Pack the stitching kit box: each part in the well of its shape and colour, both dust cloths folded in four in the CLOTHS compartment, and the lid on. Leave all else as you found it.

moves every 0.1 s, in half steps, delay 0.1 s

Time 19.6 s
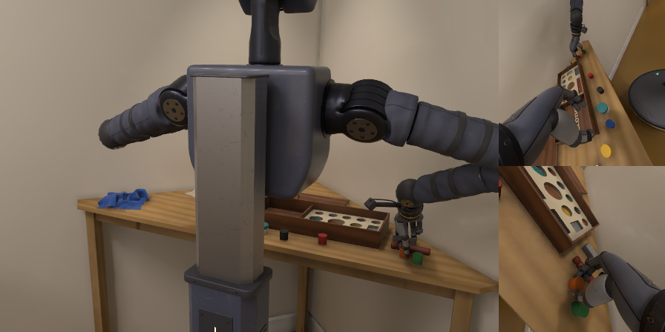C513 R612625541517598497519500598022t515527625i524565626m506563627r490540566l479539560e638540457 L494585593500600500404500528046t515484624i523423626m506423625r490460566l479461560e399550576

Rt501513496i499495498m500495497r500500497l500500497
Rt501516495i499493498m500492497
Rr500500497l501500497
Rt501514496i499493498r500500497l501501498
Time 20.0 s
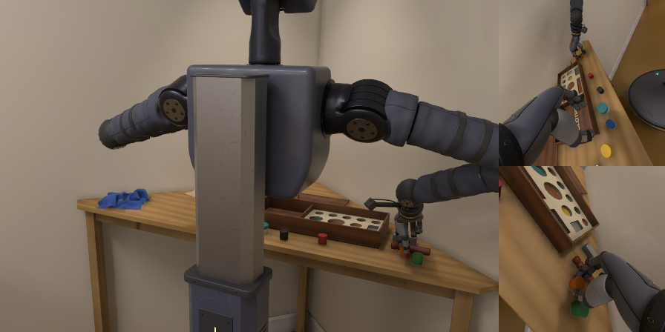C513 R612625541517598497519500598019t515530624i524565625m506563625r490540564l479539557e638540457 L494585593500600500404500528046t515484624i523423626m506423625r490460566l479461560e399550576

Ri499492498r500500497l501501498
Rr500500497l500500498
hold
Rr500500497l500500498
hold
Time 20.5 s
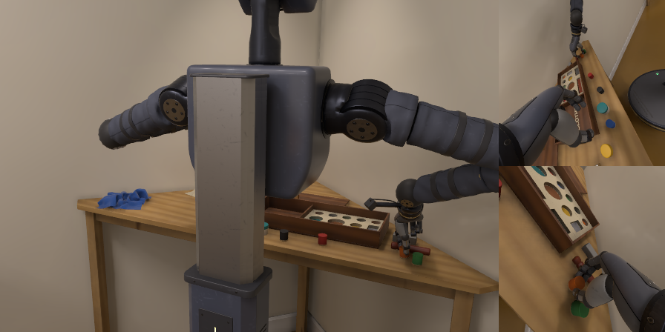C513 R612625541517598497519500598019t515530624i524565625m506562625r491540560l479540554e638540457 L494585593500600500404500528046t515484624i523423626m506423625r490460566l479461560e399550576

R500496500
R500490500r499501499l500501499
R500480500
R500468500
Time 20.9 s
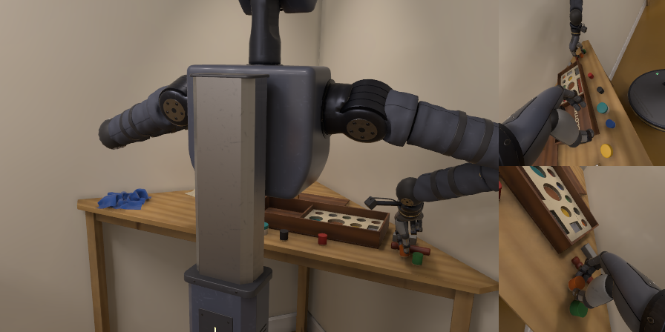C513 R612624541517598497519500598019t515530624i524565625m506562625r490541557l479541552e638540457 L494585593500600500404500528046t515484624i523423626m506423625r490460566l479461560e399550576

R500458500r500501499l500501499
R498452499
R499448502
R500448503r500502499
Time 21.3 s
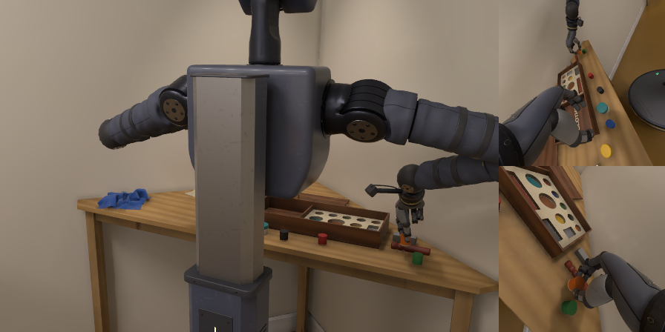C513 R612614541517598497519500598019t515530624i524565625m506562625r490541557l478542551e638536455 L494585593500600500404500528046t515484624i523423626m506423625r490460566l479461560e399550576

R499454509499496502500
R499464519499492502500
R495476531500488500500
R494486543500482500500
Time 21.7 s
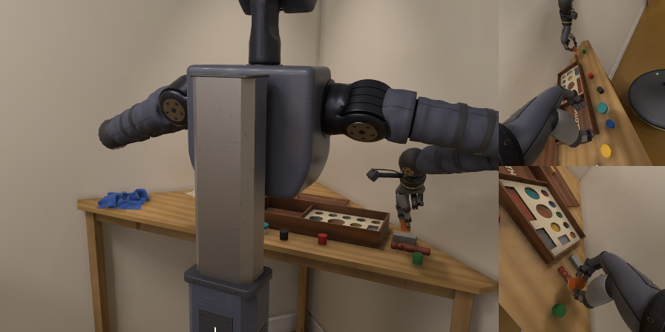C513 R612605544517599497515500599019t515530624i524565625m506562625r490543556l478542551e638532454 L494584592500600500404500528046t515484624i523423626m506423625r490460566l479461560e399550576

R495494548500478500500
R496498551500478500500
R494498553500478500500
R494498553500478500500e505512541
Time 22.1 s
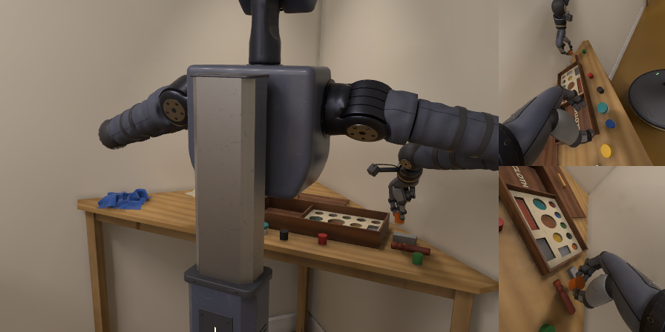C513 R611604555517598499499501600019t515530624i524565625m506562625r490543556l478542551e639536461 L494585593500600500404500528046t515484624i523423626m506423625r490460566l479461560e399550576

R494498553500478500500e505508545
R494500553502478501500
R494500553502478501500
R494498550501478498500
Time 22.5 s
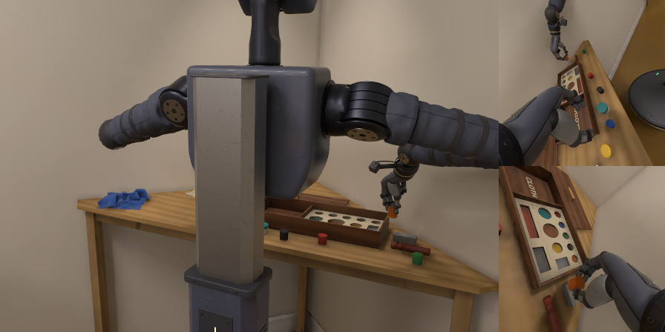C513 R610604567517599503482500598019t515530624i524565625m506562625r490543556l478542551e640538470 L494585593500600500404500528046t515484624i523423626m506423625r490460566l479461560e399550576

R493498551501478498500
R494500553500478500500
R494498553500478500500
R494498553502478501500
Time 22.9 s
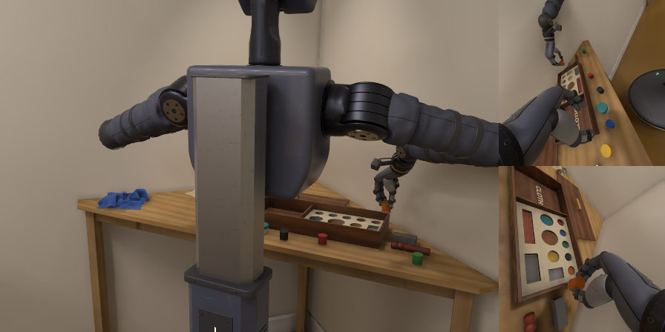C513 R608603580517598506464501593019t515530624i524565625m506562625r490543556l478542551e640541483 L494585593500600500404500528046t515484624i523423626m506423625r490460566l479461560e399550576

R496500551502480501500
R495504545500480500500
R494512540500482500500
R497522532500486500500
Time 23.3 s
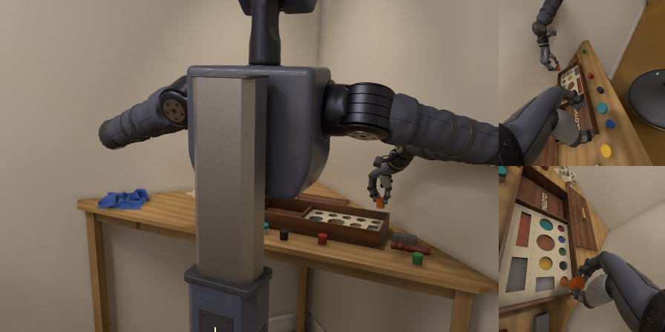C513 R607605591515599508450501587019t515530624i524565625m506562625r490543556l478542551e638542493 L494585593500600500404500528046t515484624i523423626m506423625r490460566l479461560e399550576

R499530519500492500500
R500536507e493510513
R500532503e495508507
R500522500e498506503
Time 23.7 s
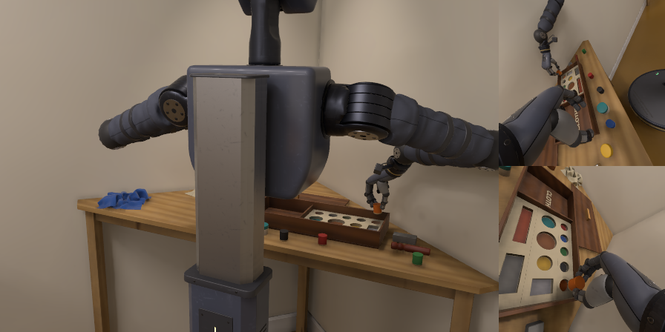C513 R607612594515599508447501585019t515530624i524565625m506562625r490543556l478542551e637545496 L494584593500600500404500528046t515484624i523423626m506423625r490460566l479461560e399550576

R498512499
hold
R500500500
hold
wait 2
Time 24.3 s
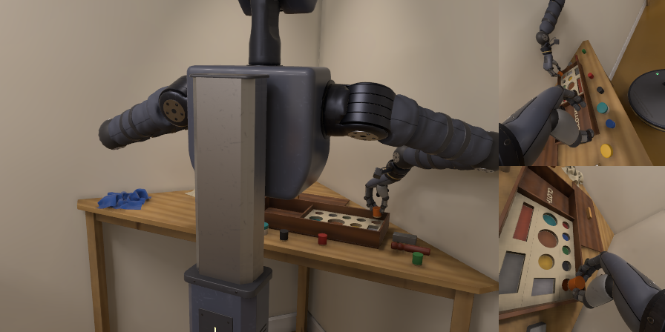C513 R607613594515599509447501585019t515530624i524565625m506562625r490543556l478542551e636545497 L494585593500600500404500528046t515484624i523423626m506423625r490460566l479461560e399550576

hold
R498502499
R498504499
R498504499
R500506500
R499510502
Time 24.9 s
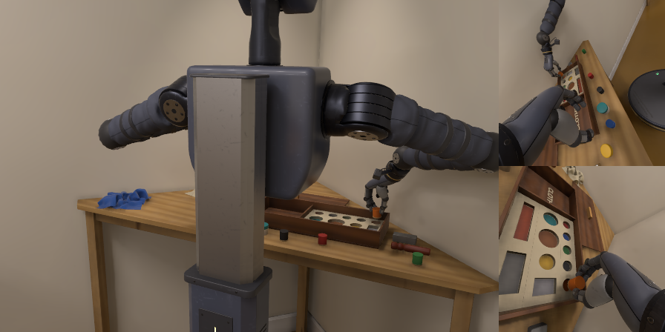C513 R607614594515599509447501585019t515530624i524565625m506562625r490543556l478542551e636546497 L494585593500600500404500528046t515484624i523423626m506423625r490460566l479461560e399550576

R497510500
R498510499
R498510499
R500510500
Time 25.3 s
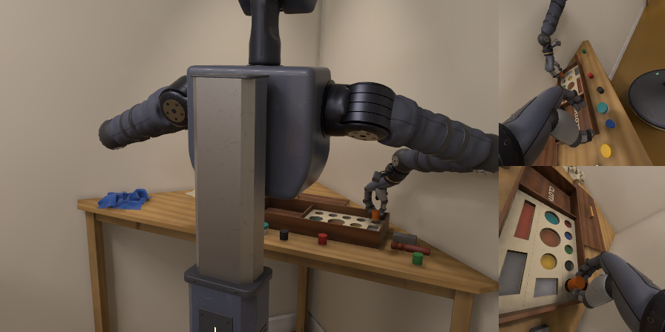C513 R606616594515599508447501585019t515530624i524565625m506562625r490543556l478542551e636546497 L494585593500600500404500528046t515484624i523423626m506423625r490460566l479461560e399550576

R500508500
R500508500
R500510500
R500508500
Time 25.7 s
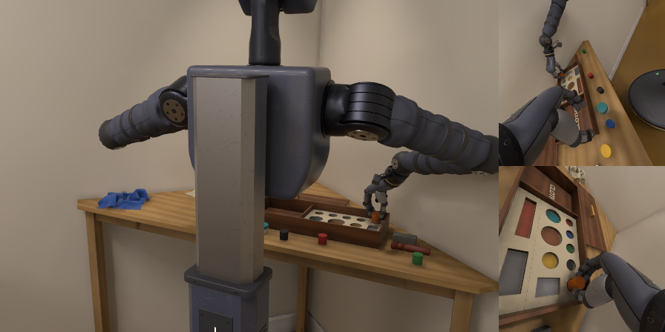C513 R606618594515599508447501585019t515530624i524565625m506562625r490543556l478542551e635547497 L494585593500600500404500528046t515484624i523423626m506423625r490460566l479461560e399550576

R500506500t500513496i498491497
hold
R500502500
hold
